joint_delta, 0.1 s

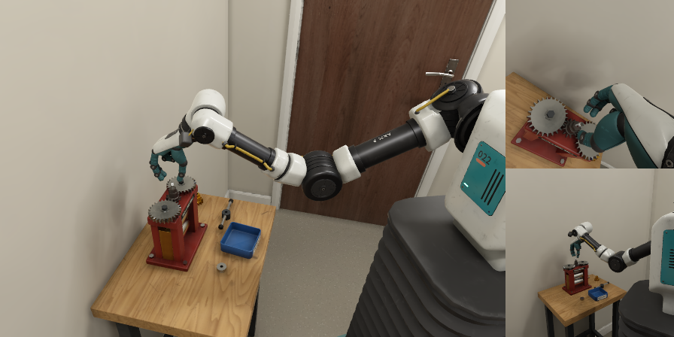R joints 52 8 73 -5 -88 15, 654 -329 256, -1 0 -100, 93 -36 -1, 32, tips 15 23 125, 23 71 126, 6 71 126, -10 40 66, -21 39 60. Torso joints 344. Base. Camera 580 413 789, -15 -81 -57, -99 16 4

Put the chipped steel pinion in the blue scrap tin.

R475499492498535508501t500500500i500500500m500500500r500500500l501500500 B500500500
